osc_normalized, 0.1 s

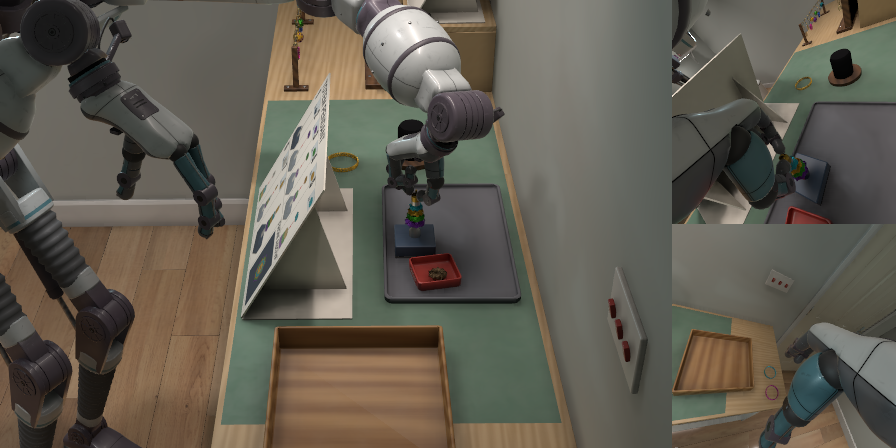R 729 -329 420, 0 0 -100, 100 0 0, 119, tips 21 -14 152, 30 130 154, 6 130 155. L 783 257 115, 0 1 -100, 97 -24 0, 4, tips 25 -41 134, 27 -74 135, 8 -55 79. Base. Camera 1518 -1172 1150, -44 70 -56, 85 52 -2

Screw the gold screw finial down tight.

[0.000, 0.000, 0.000, 0.000, 0.000, 0.000, -1.00, 0.000, 0.000, 0.000, 0.000, 0.000, 0.000, 0.000, 0.000, 0.000, 0.004, -0.001, -0.002, 0.004, 0.000, 0.323, 0.87, 0.000, 0.000, 0.000, -0.006, -0.010, 0.001, 0.000, 0.003, 0.013, 0.000, 0.000, 0.000]
